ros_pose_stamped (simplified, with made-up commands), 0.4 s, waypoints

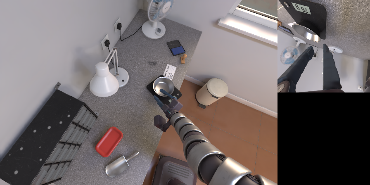R 536 473 1017, 61 53 -58, -79 40 -47, 41. Camera 176 525 1874, 38 7 -92, 30 -95 5
pose: {position: {x: 0.5355, y: 0.4729, z: 1.0167}, orientation: {x: -0.549, y: 0.701, z: 0.023, w: 0.456}}
gripper: {position: 0.0405}

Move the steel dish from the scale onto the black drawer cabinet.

pose: {position: {x: 0.5742, y: 0.4795, z: 0.9622}, orientation: {x: -0.551, y: 0.700, z: 0.024, w: 0.455}}
